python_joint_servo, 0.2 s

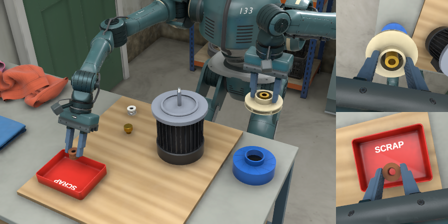R joints 88 22 -89 43 -102 64 -156, 725 -231 99, 45 0 -89, 1 -100 1, 31. L joints 119 42 -97 80 -71 106 -141, 497 254 300, 0 0 -100, 0 -100 0, 47. Torso joints 330. Base. Camera 1435 504 936, -70 -41 -59, -48 88 -3
right.servo_j([1.532, 0.376, -1.557, 0.759, -1.787, 1.115, -2.721])
right.gripper.move(0.031)
left.servo_j([2.076, 0.737, -1.695, 1.403, -1.231, 1.842, -2.453])
left.gripper.move(0.047)
torso.move(0.330)
base.move(0.000, 0.000, 0.000)

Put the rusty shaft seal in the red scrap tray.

right.servo_j([1.520, 0.355, -1.556, 0.720, -1.785, 1.100, -2.737])
right.gripper.move(0.000)
left.servo_j([2.076, 0.736, -1.695, 1.402, -1.231, 1.843, -2.454])
left.gripper.move(0.038)
